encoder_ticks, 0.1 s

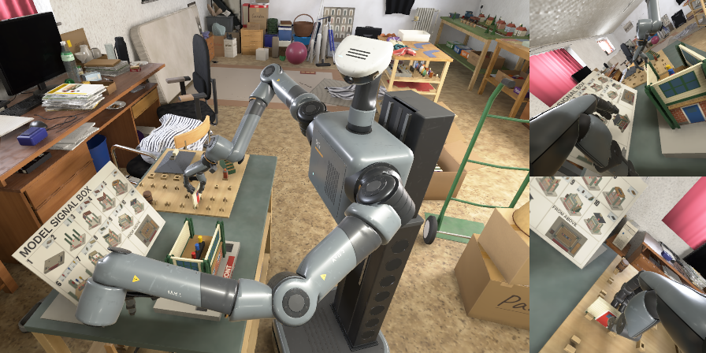R joints 68 99 -104 131 26 -49 101, 501 -347 77, 0 0 -100, 94 -35 1, 13, tips 17 31 123, 25 62 124, 6 61 125, -13 40 67. L joints 54 33 -21 63 93 -82 -61, 683 127 154, 3 -27 -96, -13 95 -27, 96, tips 17 13 122, 29 -106 123, 6 -107 125, -18 -107 121. Torso joints 620. Base. Camera 475 682 829, -20 -80 -57, -97 23 1
2824,3180,863,3535,2348,1494,3196,13,17,31,123,25,62,124,6,61,125,-13,40,67,2666,2419,1804,2764,3101,1120,1356,96,17,13,122,29,-106,123,6,-107,125,-18,-107,121,620,0,0,2048

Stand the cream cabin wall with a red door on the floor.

2824,3180,863,3535,2348,1494,3196,7,17,34,123,25,57,124,6,56,125,-13,40,66,2666,2419,1804,2764,3101,1120,1355,96,17,13,122,29,-106,123,6,-107,125,-18,-107,121,620,0,0,2048
